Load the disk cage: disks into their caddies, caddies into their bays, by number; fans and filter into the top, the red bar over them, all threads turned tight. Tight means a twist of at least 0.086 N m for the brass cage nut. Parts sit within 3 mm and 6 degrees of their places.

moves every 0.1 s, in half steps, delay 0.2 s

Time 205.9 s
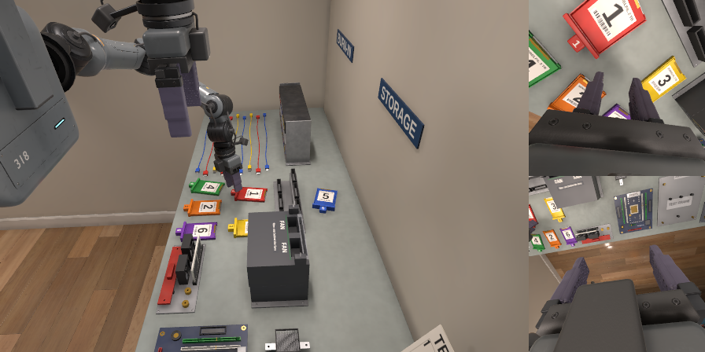C535 R465559367500600500503500400094e405473312 L461687481515599494550487414040e400584525

L489528419516548494500
L494526443512534495500
L494528466507522498500
L498520485504510499500
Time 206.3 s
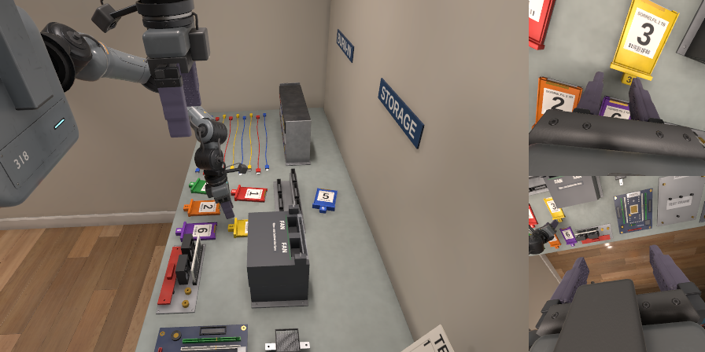C535 R465559367500600500503500400094e405473312 L459694461520598499509497400040e406594518

L501508496
L500502500
hold
L500500500
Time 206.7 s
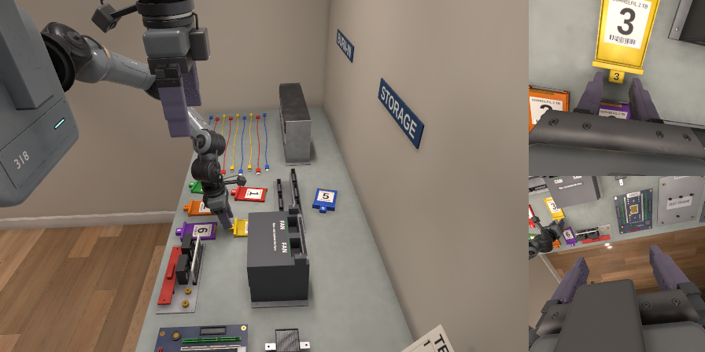C535 R465559367500600500503500400094e405473312 L458697457521598501502500400040e407596516

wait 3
L502500500
hold
L502498500
hold
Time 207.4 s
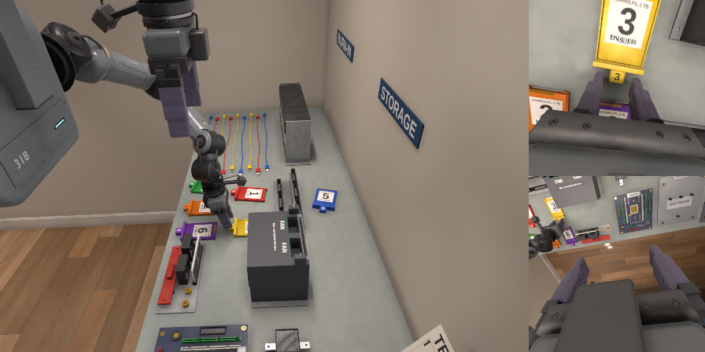C535 R465559367500600500503500400094e405473312 L458697458521598501503500400040e407596516

hold
hold
L500512500
L500524500
L498532500
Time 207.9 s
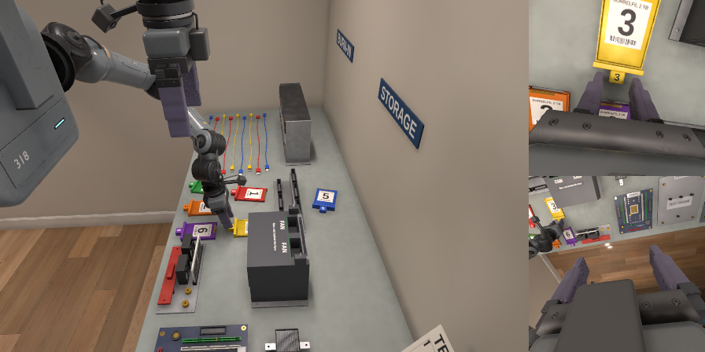C535 R465559367500600500503500400094e405473312 L459697458521598501503500400040e407596516

L500532500500502500500
L500522500
L500510500500500500474
hold
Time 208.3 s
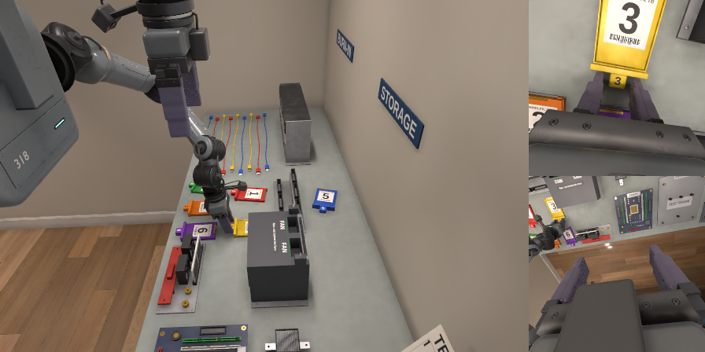C535 R465559367500600500503500400094e405473312 L458704458521598501502500400040e407599514

hold
hold
hold
hold
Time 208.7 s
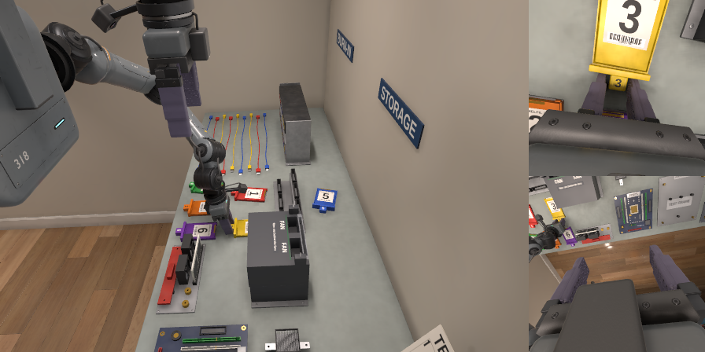C535 R465559367500600500503500400094e405473312 L458705458521598501502500400023e407599514

L500496500
L500480500
L496462499
L475454494e493476519
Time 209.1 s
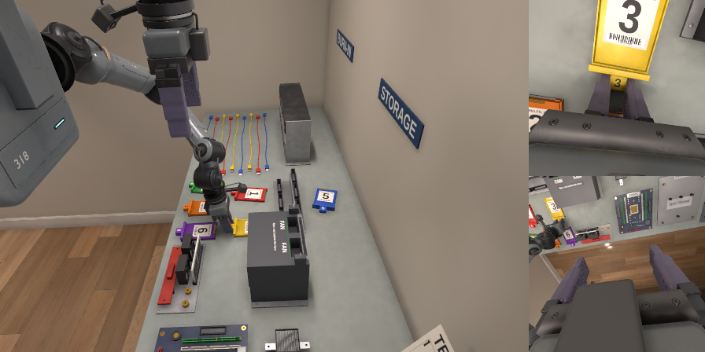C535 R465559367500600500503500400094e405473312 L458703457521598501502500400023e407598514

L450450486e486474521
L422442475e478476523
L403438466
L404442456
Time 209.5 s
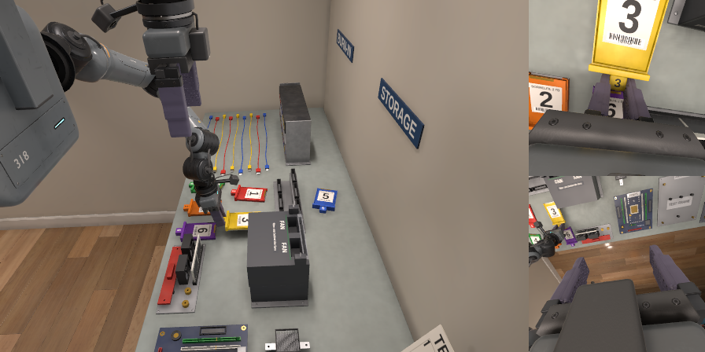C535 R465559367500600500503500400094e405473312 L448691454521598501502500400023e404593519

L421450443
L462472429
L498492417e569562428
L530508404e604552406
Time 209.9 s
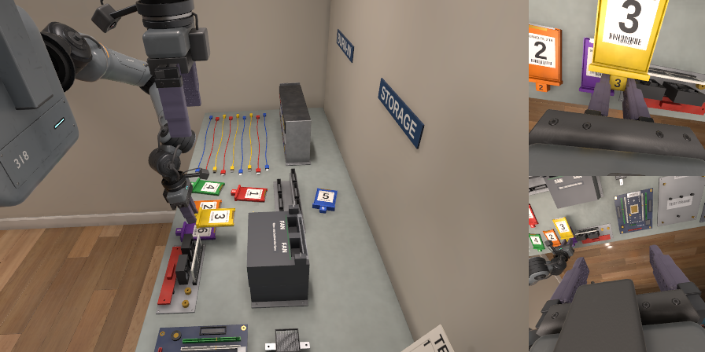C535 R464560367500600500503500400094e405473312 L431681443521598501502500400023e406597516

L548518405500500500500e620522400
L551518428e597496423
L544512457e561486451
L525506481e532486477
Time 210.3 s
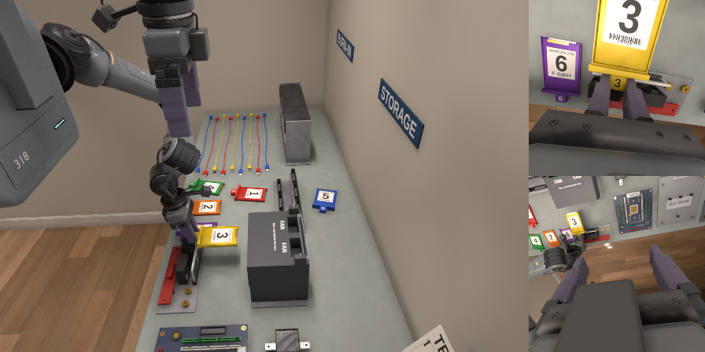C535 R465559367500600500503500400094e405474312 L440684424521598501502500400023e427603497

L512502495e516488494
L504500501e506492499
hold
hold
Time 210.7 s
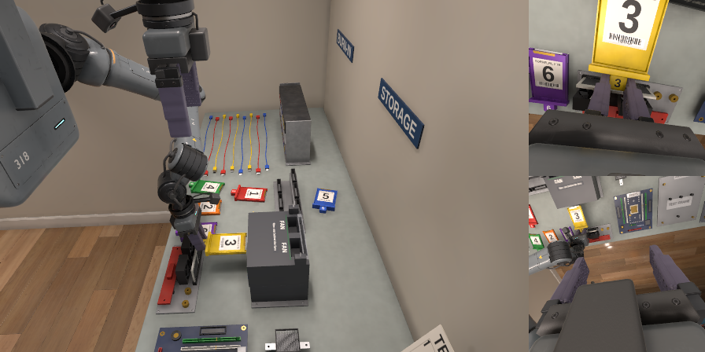C535 R465559367500600500503500400094e405474312 L443685422521598500502500400023e432600494

hold
L510500500
L527500500
L545500501
L562498501
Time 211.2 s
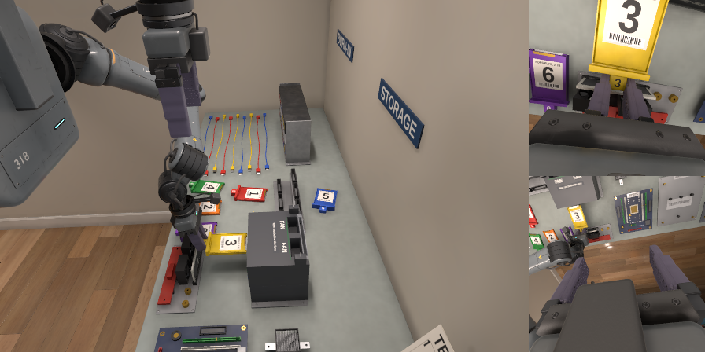C535 R465559367500600500503500400094e405474312 L445685422520598500502500400023e433599494

L578498503
L588498503
L582498502
L564500501
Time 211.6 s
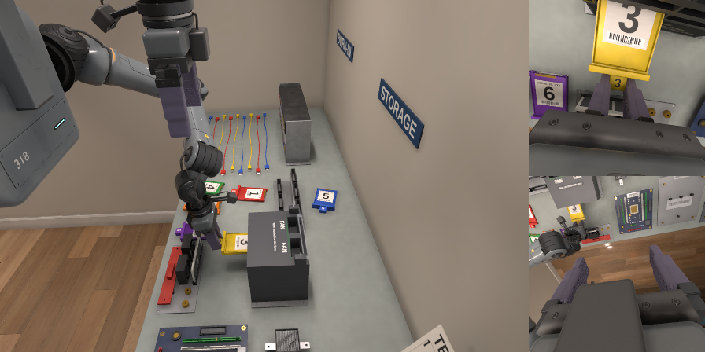C535 R465559367500600500503500400094e405474312 L459685422520598500502500400023e436597492

L543500502500498498500
L527498500
L512498501
hold
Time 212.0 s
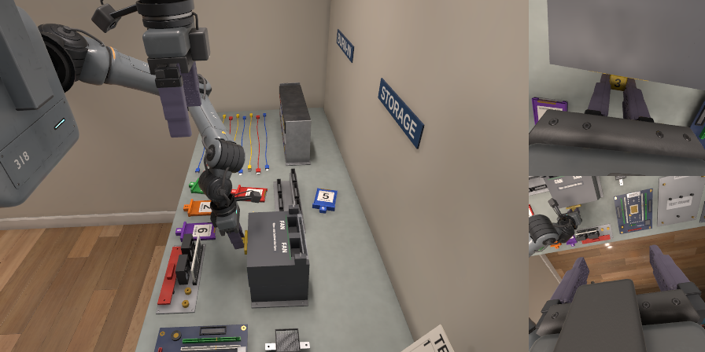C535 R465559367500600500503500400094e405474312 L472685422520598501503500400023e439595490

hold
hold
L508498502500500498513
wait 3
L506500501
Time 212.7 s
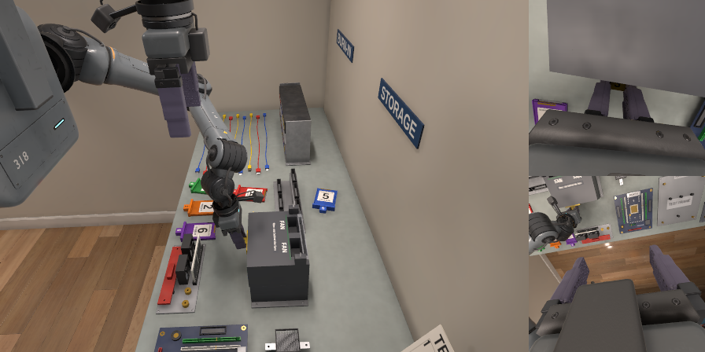C535 R464560367500600500503500400094e405474312 L472685422520598501503500400023e439595490

hold
L504496501
L498484500
L489472501500500498504
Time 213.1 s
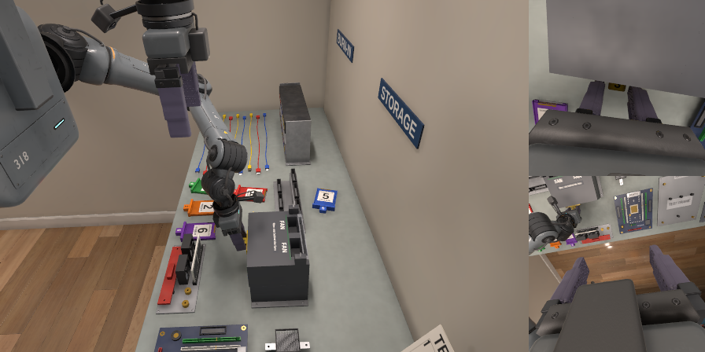C535 R464560367500600500503500400094e405474312 L472685422520598501502500400036e439595490

L471470507
L456476518500500500500
L434486533
L416496549
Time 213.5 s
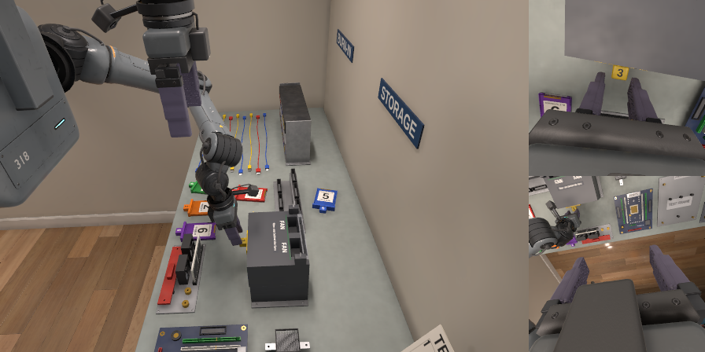C535 R465559367500600500503500400094e405474312 L465679425521598501502500400040e437593493

L401502558
L396502561500498500500e436486567
L396506561
L399512559
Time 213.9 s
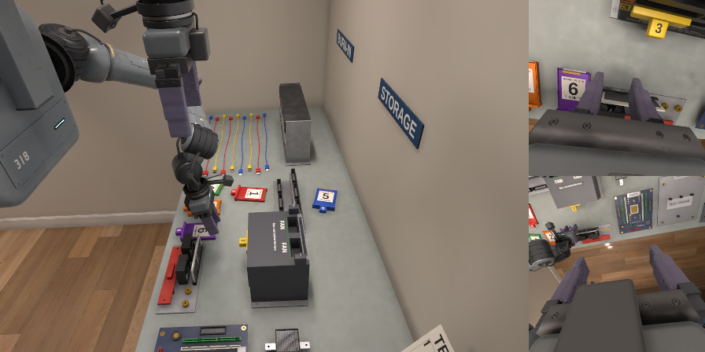C535 R465559367500600500503500400094e405474312 L446678436521598501503500400040e425592507

L399526558
L407540553
L421554544
L439562537
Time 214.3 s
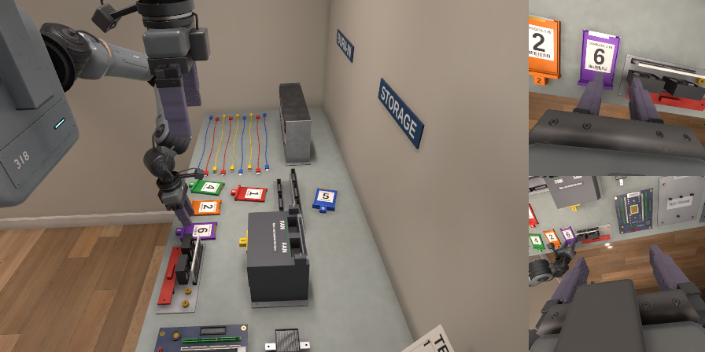C535 R465559367500600500503500400094e405474312 L425684448521598501503500400040e405587521

L463556526
L478544515
L490528506
L498514501
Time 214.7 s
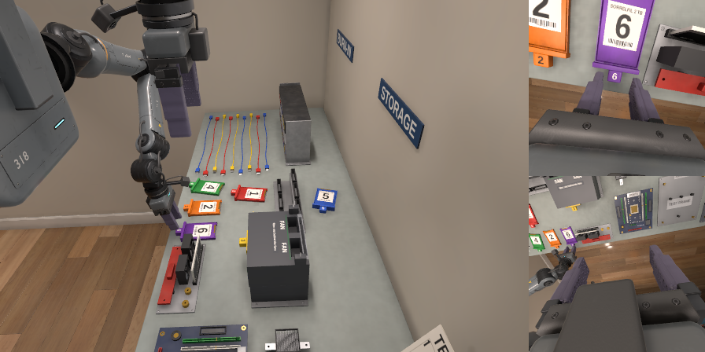C535 R465559367500600500503500400094e405473312 L415696455521598501503500400040e396586525

hold
hold
hold
L502510500
L502524500
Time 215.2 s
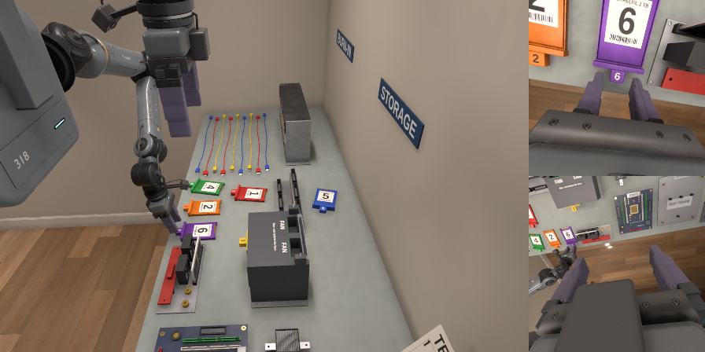C535 R465559367500600500503500400094e405473312 L414697455521598501503500400040e396587524

L500532498
L500530498e515516489
L500520500
L502508500500500500474
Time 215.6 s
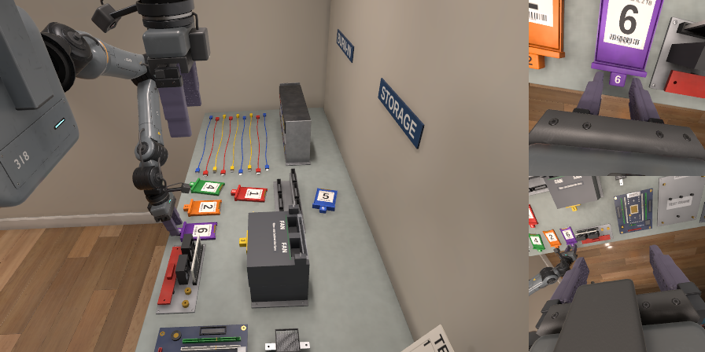C535 R465559367500600500503500400094e405474312 L415702455521598501503500400040e398590523

L498502500
hold
hold
hold
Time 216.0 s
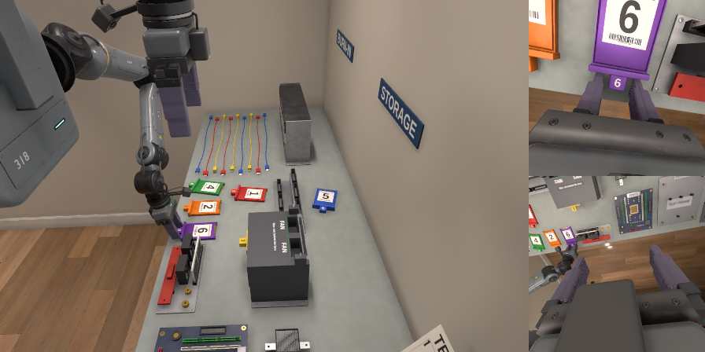C535 R465559367500600500503500400094e405474312 L415704455521598501503500400036e398591522

hold
L500498500
L500484500
L502464500
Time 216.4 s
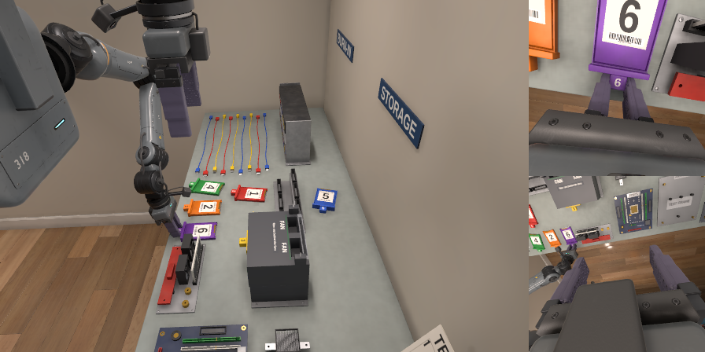C535 R465559367500600500503500400094e405474312 L415704455521598501503500400023e398591522

L502438500
L500416500
L501406494
L508408485
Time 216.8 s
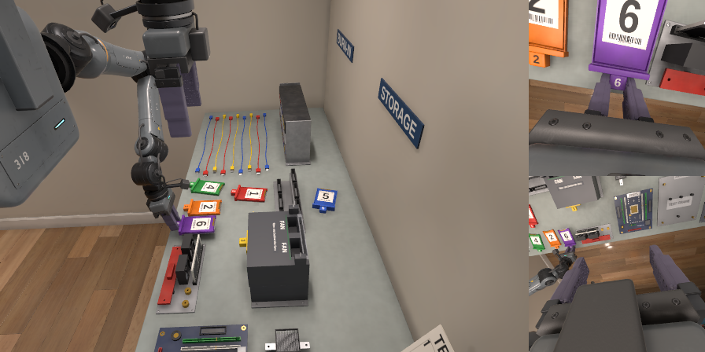C535 R465559367500600500503500400094e405474312 L415692455521598501503500400023e395584526

L516428467e555502487
L522448452500500502500e602530455
L531464442e627552426
L535480432502500500500e634562399
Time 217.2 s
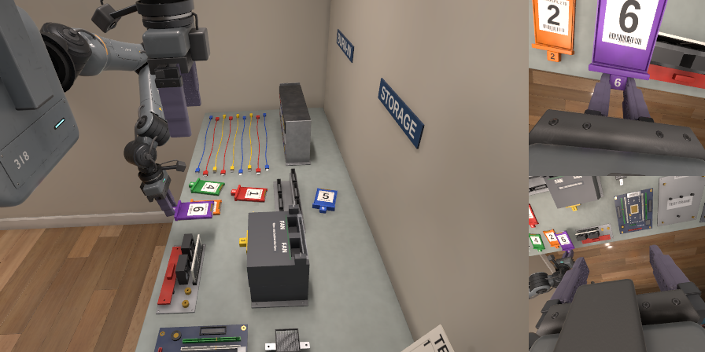C535 R465559367500600500503500400094e405473312 L417675448521598500503499400023e405583523

L540490421e639544380
L548494407e654502359
L552498397e652466344
L554502392e626446342
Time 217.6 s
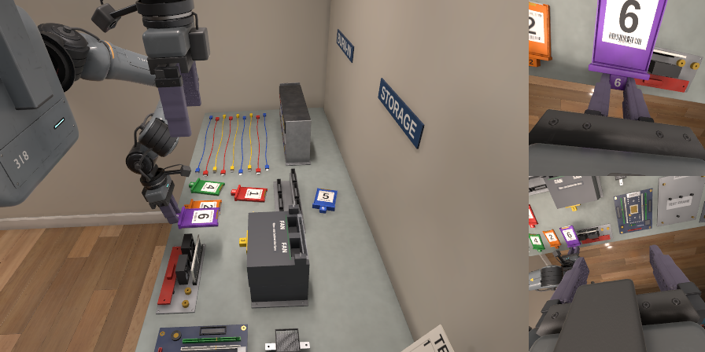C535 R465559367500600500503500400094e405473312 L426672431520598500503499400023e435590499

L550504391e595436348
L545510402500502500500e559454379
L539518419e524490417
L526532447e503516455
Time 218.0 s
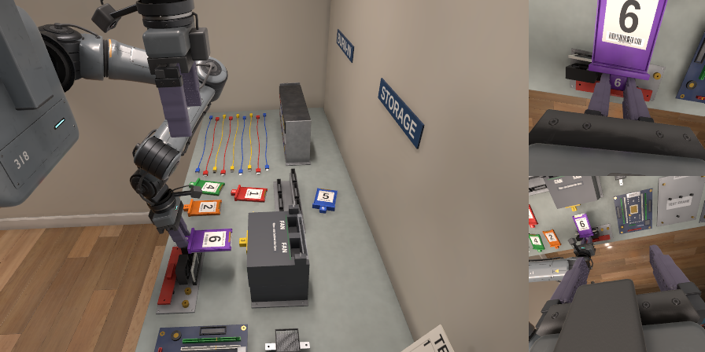C535 R465559367500600500503500400094e405473312 L437673408520598501503500400023e456579467

L513542472
L512544493
L520540501
L520526501
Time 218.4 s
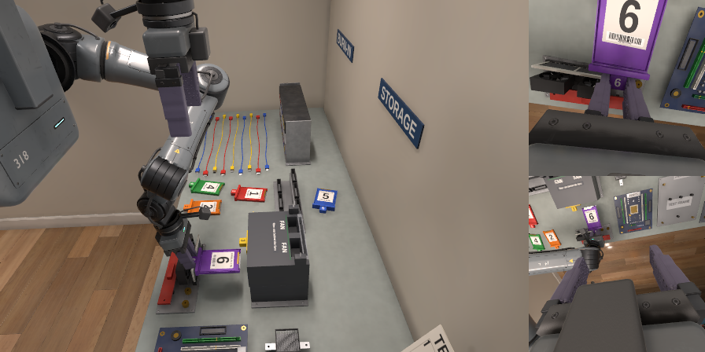C535 R465559367500600500503500400094e405473312 L441682400520598501502500400023e456583461

L512508501
hold
hold
hold
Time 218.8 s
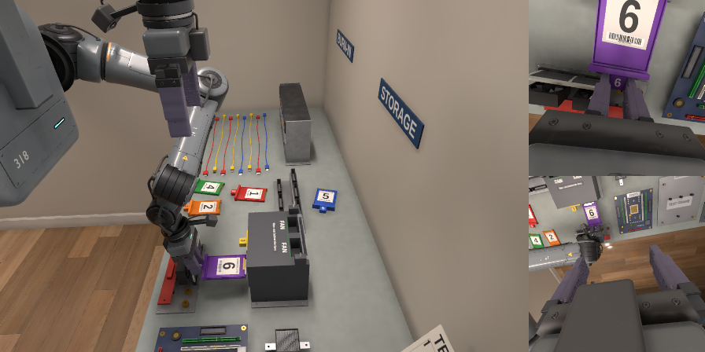C535 R465559367500600500503500400094e405473312 L444685401520598501502500400023e455584462

L512500501500500498500
L527500500
L545498501
L562498501
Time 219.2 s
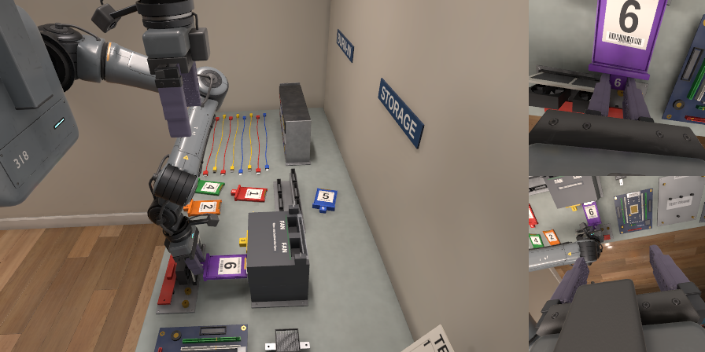C535 R465559367500600500503500400094e405473312 L446685401521598501502500400023e455584463

L580500503
L586500503
L578498503
L564500501e506484499
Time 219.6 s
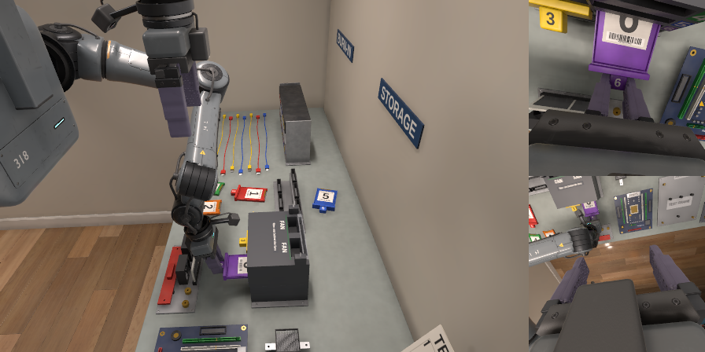C535 R465559367500600500503500400094e405473312 L462685401521598501502500400023e456581465

L543500502
L524500502
L512500501
hold
